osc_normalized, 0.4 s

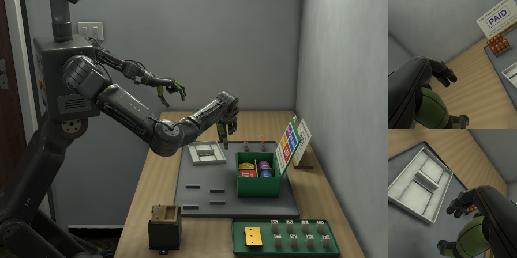R 542 -183 106, 13 -1 -99, 31 95 3, 46, tips 15 17 124, 24 76 126, 6 78 125, -10 40 66, -22 39 59. L 480 177 176, 39 -14 -91, -86 30 -42, 58, tips 15 -10 124, 24 -83 125, 6 -83 125, -10 -40 66, -21 -39 60. Base. Camera -183 -1641 778, 36 86 -35, 92 -39 -2

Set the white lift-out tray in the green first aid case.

[-0.062, 0.470, -0.171, -0.051, -0.024, 0.051, 0.18, 0.000, 0.019, 0.000, 0.000, -0.005, 0.004, 0.005, -0.008, 0.000, 0.001, 0.003, -0.002, -0.002, 0.001, -0.006, 0.000, 0.002, -0.001, 0.000, 0.000, 0.000, -0.21, 0.000, 0.000, 0.000, 0.000, 0.000, 0.000, 0.000, 0.000, 0.000, 0.000, 0.000, 0.000, 0.000, 0.000, 0.000, 0.000, 0.000, 0.000]
